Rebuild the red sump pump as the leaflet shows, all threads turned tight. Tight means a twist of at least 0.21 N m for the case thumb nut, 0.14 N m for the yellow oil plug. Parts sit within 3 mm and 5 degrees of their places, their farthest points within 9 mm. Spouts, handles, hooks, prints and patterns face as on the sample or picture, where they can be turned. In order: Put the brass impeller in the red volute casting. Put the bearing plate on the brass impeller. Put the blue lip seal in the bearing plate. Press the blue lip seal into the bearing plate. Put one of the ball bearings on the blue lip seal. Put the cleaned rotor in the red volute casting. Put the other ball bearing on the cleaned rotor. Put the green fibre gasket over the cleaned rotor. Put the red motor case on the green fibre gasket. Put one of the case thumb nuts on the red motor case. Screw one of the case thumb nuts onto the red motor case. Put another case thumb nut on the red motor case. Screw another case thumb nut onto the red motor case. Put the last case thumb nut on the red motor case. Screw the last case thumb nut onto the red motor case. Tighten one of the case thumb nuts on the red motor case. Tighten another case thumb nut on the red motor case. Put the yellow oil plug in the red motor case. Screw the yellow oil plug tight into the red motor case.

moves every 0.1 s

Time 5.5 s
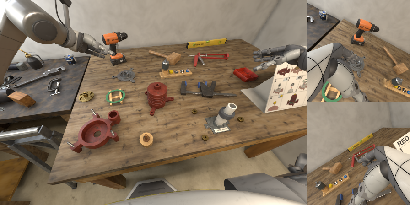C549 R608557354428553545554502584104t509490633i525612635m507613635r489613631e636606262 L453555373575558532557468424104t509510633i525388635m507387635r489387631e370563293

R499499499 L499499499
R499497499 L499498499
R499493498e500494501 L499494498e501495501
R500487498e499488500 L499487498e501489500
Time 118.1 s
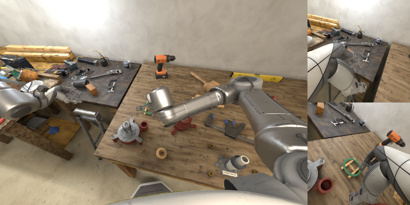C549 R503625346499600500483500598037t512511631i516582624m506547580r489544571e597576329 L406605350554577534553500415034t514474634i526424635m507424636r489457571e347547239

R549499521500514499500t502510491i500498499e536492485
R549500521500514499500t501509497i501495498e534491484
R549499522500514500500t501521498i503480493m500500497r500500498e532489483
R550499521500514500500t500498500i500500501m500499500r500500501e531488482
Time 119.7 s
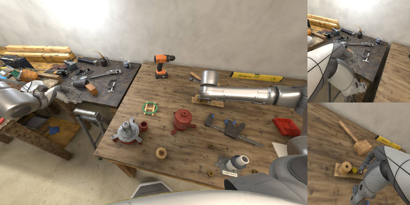C549 R587636383500600499565501576025t515522622i517580624m507547580r489544572e634564303 L406605350554577534553500415034t514474634i526424635m507424636r489457571e346547239

R542525518501514500500
R541525518501514499500
R537522516501513499500e492511506
R532520514501511500500
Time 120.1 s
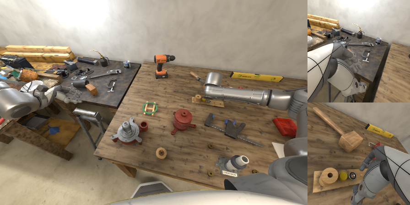C549 R605647391499600499579501561025t515522622i517580624m507547580r489544572e633569303 L406605350554577534553500415034t514474634i526424635m507424636r489457571e346547239

R525515510501508500500
R516510506501505499500
R508505503501503499500
R503501501
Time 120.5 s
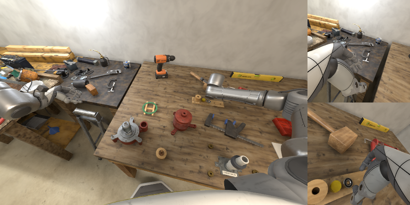C549 R613652394500600500584500554025t515522622i517580624m507547580r489544572e631572304 L406605350554577534553500415034t514474634i526424635m507424636r489457571e346547239

hold
hold
hold
hold
R500510499
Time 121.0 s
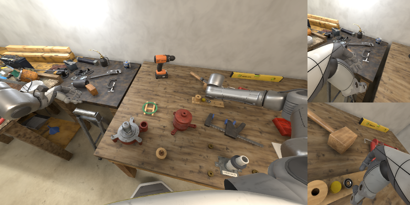C549 R613652395500600500584500554025t515522622i517580624m507547580r489544572e631573304 L406605350554577534553500415034t514474634i526424635m507424636r489457571e346547239

R500520499
R500526499
R500528500
R499523499e490513505
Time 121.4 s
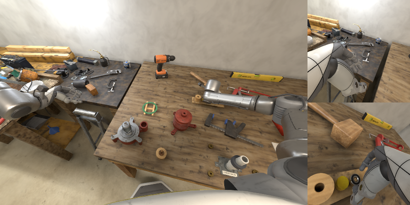C549 R613664395500600500584500554025t515522622i517580624m507547580r489544572e628579305 L406605350554577534553500415034t514474634i526424635m507424636r489457571e346547239

R500515498
R501506498
R500501499
R500500499
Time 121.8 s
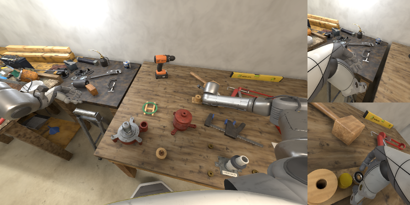C549 R613667395500600500584500554025t515522622i517580623m507547580r489544572e627581306 L406605350554577534553500415034t514474634i526424635m507424636r489457571e346547239

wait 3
Rt501504500i501497500
Rt501505500i501495500
Rt501505500
Rt501505500i500495500
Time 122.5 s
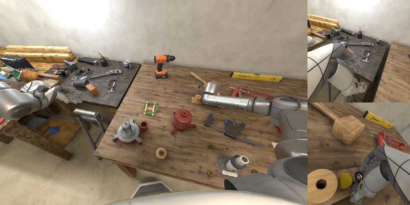C549 R613667395500600500584500554019t516526622i517576623m507547580r489544572e626581306 L406605350554577534553500415034t514474634i526424635m507424636r489457571e346548239

Rt501505500i500495500
Rt501505500
Rt500502499i500498499
Rt500507497i501493497m500500497r500500497
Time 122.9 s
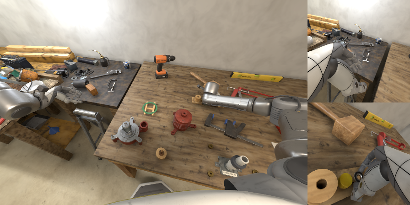C549 R613667395500600500584500554015t516529623i517574624m507547580r489544572e627581306 L406605350554577534553500415034t514474634i526424635m507424636r489457571e346548239

Rt501512496i502487495
Rt501514496i502486495m500500496r500500497
R500497499t501514496m500500497r500500497
R500494499t501514496i502486495m500500497r500500497
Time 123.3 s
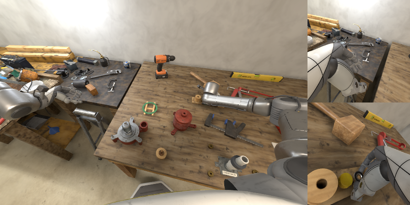C549 R613667395500600500584500554013t516530622i518572623m507547577r489544569e627581305 L406605350554577534553500415034t514474634i526424635m507424636r489457571e346547239

R500490499t501514496m500500497r500500497
R501488499t501513497m500500497r500500497
R501488499t501514496i502488496m500500497r500501497
R500489499t501514495m500500497r500501497
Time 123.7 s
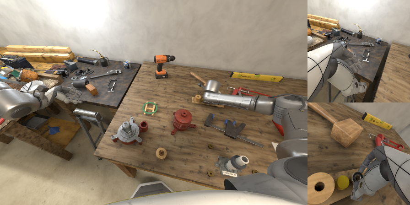C549 R613663395500600500584500554012t516530623i518571622m507547572r489544564e628579305 L406605350554577534553500415034t514474634i526424635m507424636r489457571e346547239

R500492499t501515495m500500497r500501497
R500496499t501514495m500500497
Rt501514495m500501498r500501498
Rt501514495m500501498
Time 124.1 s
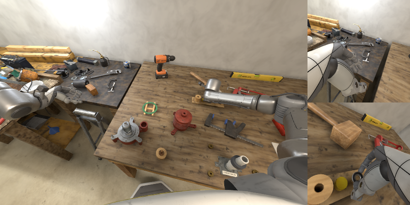C549 R613661395500600500584500554012t516530622i518571623m507547569r489545561e628578305 L406605350554577534553500415034t514474634i526424635m507424636r489457571e346547239

Rt501514495r500502499
R500494499t501514495m500501499
R500484499t501514495
R501471499t501514495
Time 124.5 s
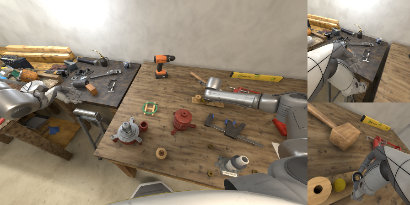C549 R613658395500600500584500554013t516530622i518571623m507549568r489547560e629576305 L406605350554577534553500415034t514474634i526424635m507424636r489457571e346547239

R500460499t501514495e507478501
R499453498499500500500t501514495e507473502
R498449498t501514495e506472502
R491450495499498500500t501514495
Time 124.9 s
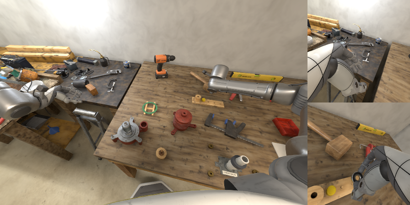C549 R612636394500600500584500554013t516530622i518571623m507549567r489547560e633565304 L406605350554577534553500415034t514474634i526424635m507424636r489457571e346547239

R481455490499495501500t501514495
R470466485499492501500t501514495
R461478482498490502500t501514495
R455489479498489502500t501514495
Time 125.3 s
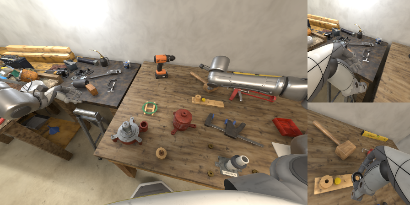C549 R598623388498600499577502564013t516530622i518571623m507549567r489547560e635558303 L406605350554577534553500415034t514474634i526424635m507424636r489457571e346547239

R453496478498488502500t501514495e495501506
R453500478498488502500t501514495e493503508
R453500477498488502500t501514495e491505510
R453500477498488503500t501514495e490506511
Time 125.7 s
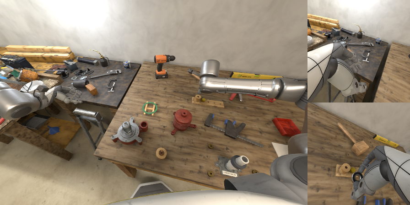C549 R577623379497600497564505577013t516530622i518571623m507549567r489547560e633559305 L406605350554577534553500415034t514474634i526424635m507424636r489457571e346547239

R452500478498487503500t501514495
R453500478498487502500t501514495
R454499478498488502500t501514495
R454499478498488502500t501514495
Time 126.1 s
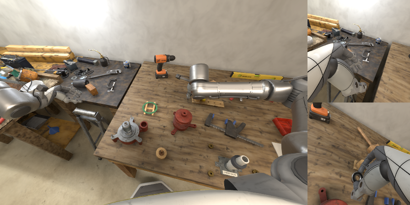C549 R556623370495600493548508587013t516530622i518571623m507549567r489547560e628563311 L406605350554577534553500415034t514474634i526424635m507424636r489457571e346547239

R454500478498488502500t501514495e480508517
R454500477497488502500t501514495
R454499477497488502500t501514495
R454499478498488502500t501514495
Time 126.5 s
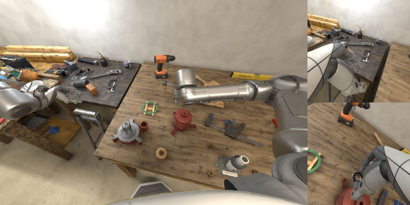C549 R538623362494599489533512593013t516530622i518571623m507549567r489547560e619567318 L406605350554577534553500415034t514474634i526424635m507424636r489457571e346547239

R454499478498488501500t501515495
R454499478498488501500t501515495e468508519
R454499478498489501500t501514495e466506519
R454500478497488501500t501514495e465508517
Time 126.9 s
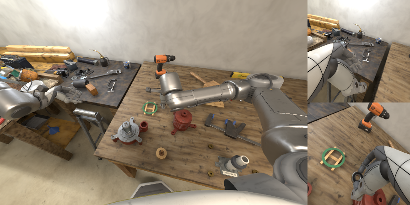C549 R517623352495599486516515598013t516531622i518571623m507549567r489547560e605571327 L406605350554577534553500415034t514474634i526424635m507424636r489457571e347547239

R454500478497488501500t501514495e463507516
R455499478498488501500t501514495e462506514
R455499478498488501500t501514495e461504513
R455499479497488502500t501514495
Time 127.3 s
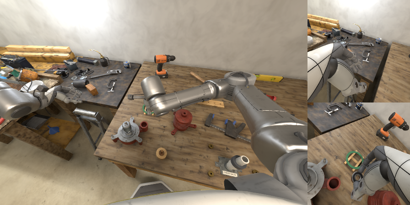C549 R494623342498598481495519598013t516531622i518571623m507549567r489547560e588574334 L406605350554577534553500415034t514474634i526424635m507424636r489457571e347547239

R455499478497488502500t501514495
R454498478498489501500t501514495
R455499478498489501500t501514495
R460501481498489501500t501514495e463501503
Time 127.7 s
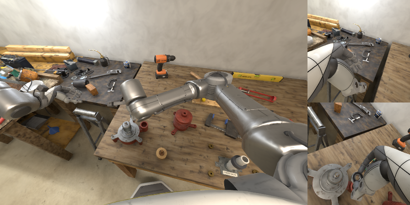C549 R474623333501597477478523595013t516531622i518571623m507549567r489547560e569576337 L406605350554577534553500415034t514474634i526424635m507424636r489457571e347547239

R467505484499491501500t501514495e470502501
R478508488499494502500t501514495e481504499
R490511493t501514495e491508497
R499509498t501514495
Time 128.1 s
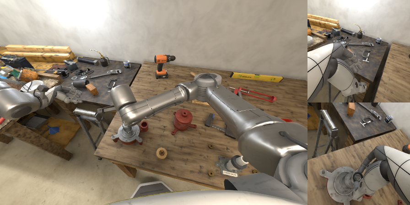C549 R465627329502597476471524593013t516531622i518571623m507549567r489547560e560578337 L406605350554577534553500415034t514474634i526424635m507424636r489457571e347548239

R502504499t501514495
Rt501514495
R501499499t501514495
Rt501514495
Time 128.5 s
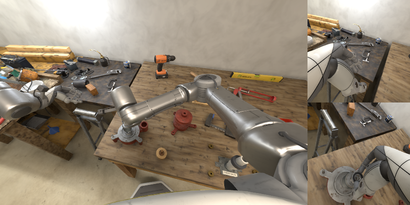C549 R465628329501597476471524593013t516531622i518571623m507549567r489547560e560579336 L406605350554577534553500415034t514474634i526424635m507424636r489457571e347548239

R501501499t501514495i502489496
R502504500t501515495
R503506500501500499500t501514495
R503507500t501514495
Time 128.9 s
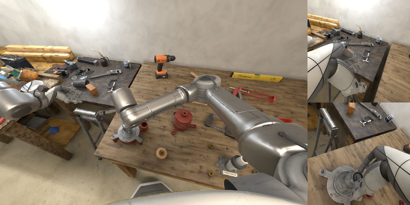C549 R465631329502597476471523593013t516531622i518571623m507549567r489547560e560579336 L406605350554577534553500415034t514474634i526424635m507424636r489457571e347548239

R501505499500500500500t501514495
Rt501514495
Rt501514495
Rt501514495
Rt501514495
Rt501507498i501494498
Rt500500501i500499500
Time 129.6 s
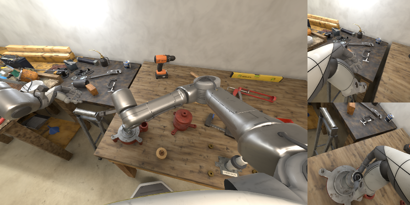C549 R465632330502597476471523593013t516531622i518571623m507549567r489547560e560580336 L406605350554577534553500415034t514474634i526424635m507424636r489457571e347548239

Rt500499500i500501500
Rt500499500
Rt500499500i500502500
Rt500498500
Rt499497500i499503500
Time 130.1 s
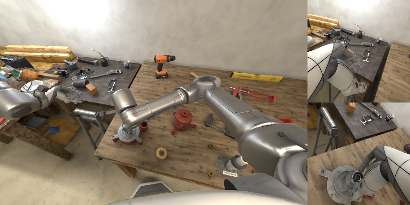C549 R465632329502597476471524593016t516529622i518573623m507549567r489547560e560580336 L406605350554577534553500415034t514474634i526424635m507424636r489457571e347548239

hold
Rt500497500m500499502r500499502
Rt500499500m500499506r500498505
R502497499501500500500r500499505
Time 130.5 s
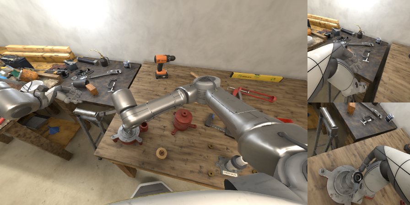C549 R465632329502597476471523593020t516526622i517576623m507548570r489546562e560580336 L406605350554577534553500415034t514474634i526424635m507424636r489457571e347548239

R502492499503500500500i500500501m500500507r500499506
R501490498508500501500m500500506r500499505
R501491497513499502500m500500506r500498505
R502492497514499502500
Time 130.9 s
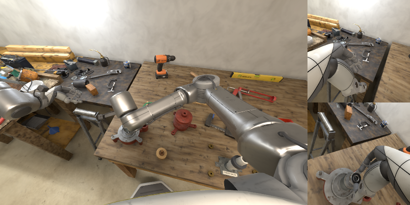C549 R465629330501599487470512595019t516526622i517576624m507547578r489544569e559579336 L406605350554577534553500415034t514474634i526424635m507424636r489457571e347548239

R501494497512500501500r500499502
R501496498508500501500
R501498498
hold
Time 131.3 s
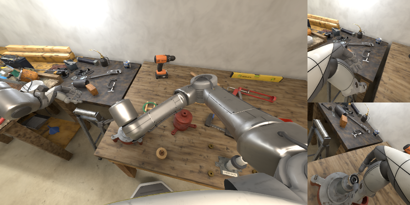C549 R465627330500600500470500595019t516526622i517576624m507548580r489543571e557579336 L406605350554577534553500415034t514474634i526424635m507424636r489457571e347548239

hold
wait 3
R502500499
hold
hold
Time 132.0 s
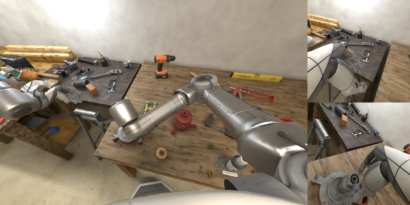C549 R465627329500600500470500595019t516526622i517576624m507548580r489543571e557579336 L406605350554577534553500415034t514474634i526424635m507424636r489457571e347548239

hold
Rt500504500i500496500
Rt501507500i501493500
Ri501494500
Rt501505500i501494500
Rt500502500i500497500
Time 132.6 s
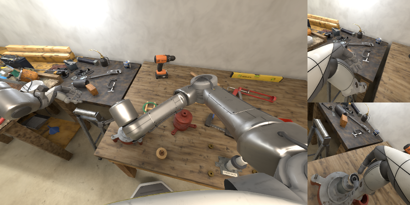C549 R465627329500600500470500595010t517532622i518570624m507548580r489543571e557579336 L406605350554577534553500415034t514474634i526424635m507424636r489457571e347548239

Rt501511497i502489496m500499499r500500499
Rt500501500i500498500m500499501r500500501
Rt500504499i500495498m500500501r500500501
R501502499t500498502i499503502r500500501
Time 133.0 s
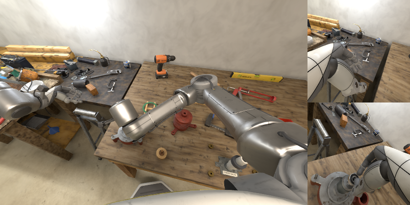C549 R465627329500600500470500595002t518537621i519564623m507547580r489543571e557579336 L406605350554577534553500415034t514474634i526424635m507424636r489457571e347548239

R500507499t500499501
R500511499e498502499
R501510499
R502510499
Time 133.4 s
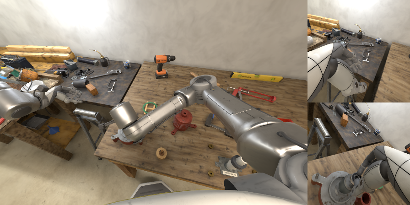C549 R465630330500600500470500595003t517537622i519565623m507547580r489543572e557580336 L406605350554577534553500415034t514474634i526424635m507424636r489457571e347548240

R502512499
R502514500500500499500
R502516499t500502500i500498500m500500499r500500499
R502515499t500507498i501494498m500500497r500500497
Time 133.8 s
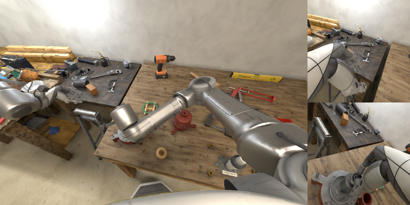C549 R464633330500600500470499595002t518537621i519563622m507547580r489543571e556582336 L406605350554577534553500415034t514474634i526424635m507424636r489457571e347548240

R503516499t501513497i502489496m500500496
R503516500t502519494i503485493r500500497
Rt502523492i504481490m500500497r500500497
Rt502524492i504480490m500500497r500500497
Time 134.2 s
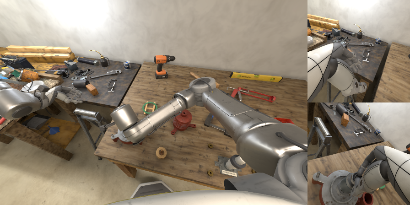C549 R464634330499600500470499595000t518538619i520561620m507547576r489543568e556583336 L406605351554577534553500415034t514474634i526424635m507424636r489457571e347548241

Rt502525492m500500497r500500497
Rt502525491m500500497r500500497
R503511500t502525491m500500497r500501497
R503502500t502524491m500500497r500501497
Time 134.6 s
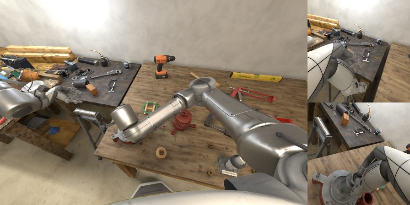C549 R464633330499600500470500595000t518538619i520561620m507547573r489543564e556582336 L406605351554577534553500415034t514474634i526424635m507424636r489457571e347548241

R503491500t502524491m500500497
R503480500t502521492i504483491m500500497r500501497e499488504
R503476499t500511496i501493497m500500497e498484505
R502479498t498491503i498510505m500499506r500499510
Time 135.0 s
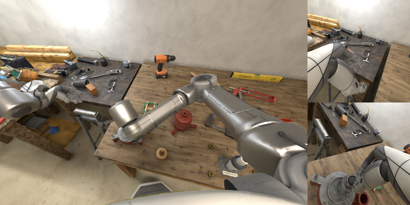C549 R465628329500600500470500595000t519545619i520555619m507547569r489545561e557578336 L406605350554577534553500415034t514474634i526424635m507424636r489457571e347547239

R501487497
R501494499
Rm500500503
Ri500501500m500500502
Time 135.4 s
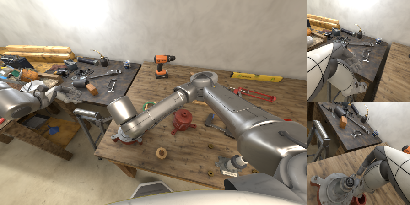C549 R465623330500600500470500595003t517536622i518565624m507546575r489544571e556577337 L406605350554577534553500415034t514474634i526424635m507424636r489457571e347548239

Rm500500502
Rm500500502
Rm500500502
R502499498m500500502
